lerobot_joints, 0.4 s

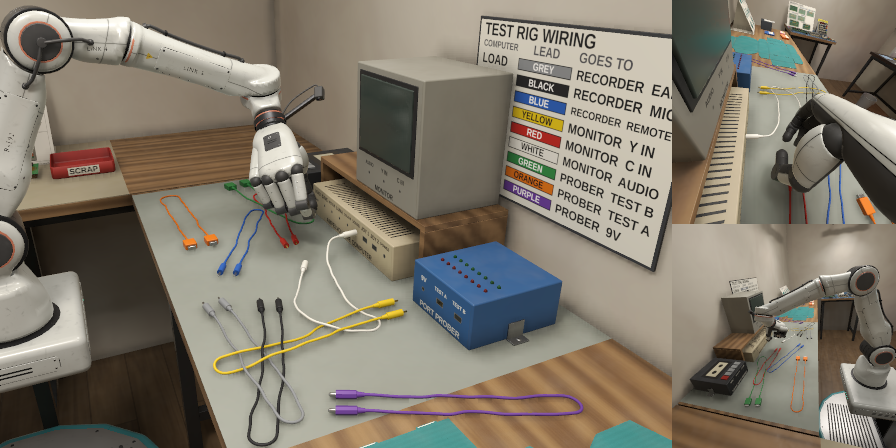R joints -7 17 95 -72 95 114, 633 -112 71, 31 -18 -93, -45 -89 2, 7, tips 25 46 155, 25 87 156, 9 62 105, -14 57 94, -30 55 84. Torso joints 355. Base. Camera 223 -1093 519, 39 83 -40, 90 -43 0
{"j1.pos": -6.5, "j2.pos": 17.1, "j3.pos": 94.7, "j4.pos": -72.0, "j5.pos": 95.0, "j6.pos": 114.1, "grip.pos": 5, "thumb_x.pos": 24.6, "thumb_y.pos": 45.8, "thumb_z.pos": 154.9, "index_x.pos": 25.1, "index_y.pos": 86.7, "index_z.pos": 156.5, "middle_x.pos": 8.7, "middle_y.pos": 61.8, "middle_z.pos": 105.3, "ring_x.pos": -14.1, "ring_y.pos": 56.8, "ring_z.pos": 93.6, "little_x.pos": -30.2, "little_y.pos": 55.2, "little_z.pos": 84.3, "t1.pos": 355.0, "forward.pos": 0.0, "left.pos": 0.0, "turn_left.pos": 0.0}

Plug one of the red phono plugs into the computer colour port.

{"j1.pos": -11.1, "j2.pos": 28.5, "j3.pos": 80.2, "j4.pos": -78.6, "j5.pos": 124.5, "j6.pos": 118.7, "grip.pos": 5, "thumb_x.pos": 24.7, "thumb_y.pos": 45.9, "thumb_z.pos": 154.9, "index_x.pos": 24.8, "index_y.pos": 86.9, "index_z.pos": 156.4, "middle_x.pos": 8.8, "middle_y.pos": 61.6, "middle_z.pos": 104.5, "ring_x.pos": -14.2, "ring_y.pos": 56.8, "ring_z.pos": 93.6, "little_x.pos": -29.8, "little_y.pos": 55.0, "little_z.pos": 84.2, "t1.pos": 355.0, "forward.pos": 0.0, "left.pos": 0.0, "turn_left.pos": 0.0}
